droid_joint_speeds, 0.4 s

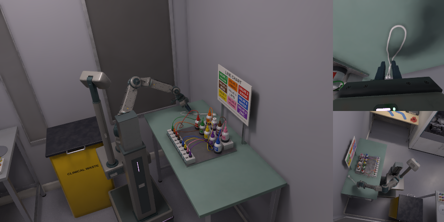R joints 41 46 -53 93 27 34 -155, 139 -626 55, -25 -43 -87, 86 -51 0, 17. Torso joints 427. Base. Camera -1606 340 1295, 78 -34 -53, -44 -89 -9

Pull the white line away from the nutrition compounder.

[0.13, 0.15, 0.11, -0.08, 0.04, -0.08, 0.03, 0.84, 0.000, 0.000, 0.000, 0.000]
